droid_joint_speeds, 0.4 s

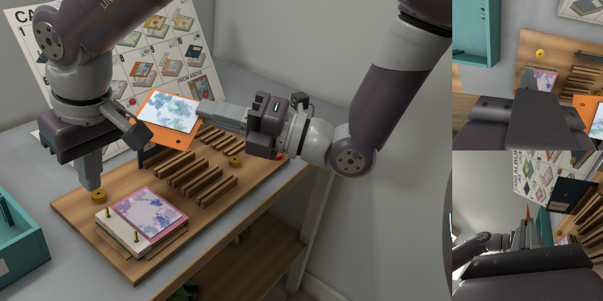R joints -39 14 78 75 29 -80 -115, 506 36 169, 98 19 3, 9 -31 -95, 4. L joints 1 45 18 64 2 45 -14, 601 197 99, 14 -2 -99, -20 -98 -1, 0. Torso joints 680. Base. Camera 252 455 450, 37 -72 -59, -87 -50 7

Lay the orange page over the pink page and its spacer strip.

[-0.82, 0.80, -0.39, -0.78, 1.50, -0.05, 0.10, 1.00, 0.00, 0.00, 0.00, 0.00, 0.00, 0.00, 0.00, 1.00, 0.000, 0.000, 0.000, 0.000]
